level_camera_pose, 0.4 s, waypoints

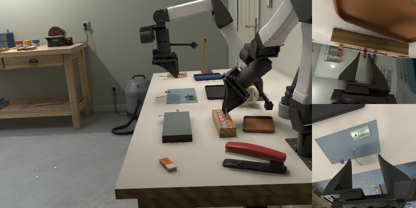R 72 268 1399, 5 100 -3, -12 -2 -99, 75. L 210 331 1032, -79 61 4, -6 0 -100, 22. Camera 1184, -2 27 96, 100 7 0
R518567600505600497488498401075 L552583508421561504494500400022

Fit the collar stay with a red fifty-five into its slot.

L555582508421561504494499400022
